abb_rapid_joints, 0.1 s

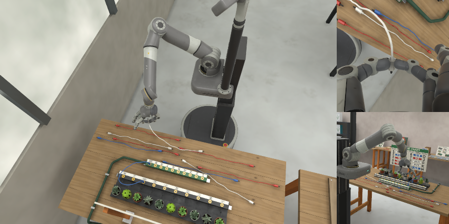R joints 4 55 73 115 123 -62 -85, 403 431 252, 14 20 -97, 87 44 22, 5, tips 0 -17 158, 30 95 176, 0 12 160, -30 95 176. Torso joints 906. Base. Camera -3 1033 1547, 19 -47 -86, -97 -23 -9
MoveAbsJ [3.7,55.0,73.1,114.9,122.8,-62.1,-85.3], vmax, fine, tool0;
g_MoveTo 5.5;
Set_thumb [0.0,-16.9,158.2];
Set_index [30.3,94.9,176.2];
Set_middle [0.0,11.9,160.0];
Set_ring [-30.3,94.8,176.2];
Set_torso [905.6];
Set_base [0.0,0.0,0.0];

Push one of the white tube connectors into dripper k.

MoveAbsJ [10.3,50.2,76.5,115.6,125.9,-58.4,-79.4], vmax, fine, tool0;
g_MoveTo 0.0;
Set_thumb [0.0,-0.3,147.8];
Set_index [30.3,94.5,176.4];
Set_middle [0.0,-12.3,142.8];
Set_ring [-30.3,94.5,176.4];
Set_base [0.3,0.0,0.0];
